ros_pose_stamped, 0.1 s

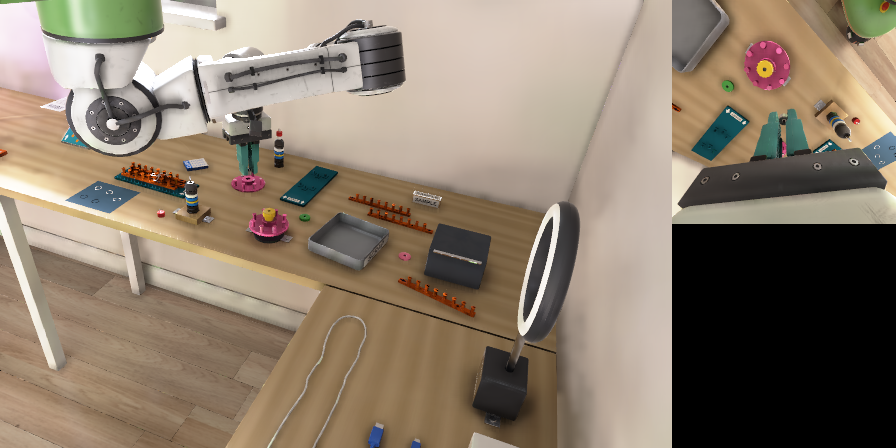R 683 145 153, 1 0 -100, -95 33 -1, 12. Base. Camera 7 -635 684, 66 51 -55, 64 -76 7
pose: {position: {x: 0.6826, y: 0.1453, z: 0.1530}, orientation: {x: -0.580, y: 0.814, z: -0.003, w: 0.003}}
gripper: {position: 0.0124}
base: {forward: 0.0000, left: 0.0000, turn_left: 0.000}

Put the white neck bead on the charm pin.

pose: {position: {x: 0.6533, y: 0.1919, z: 0.1617}, orientation: {x: -0.591, y: 0.807, z: -0.001, w: -0.002}}
gripper: {position: 0.0000}
base: {forward: 0.0000, left: 0.0000, turn_left: -0.001}
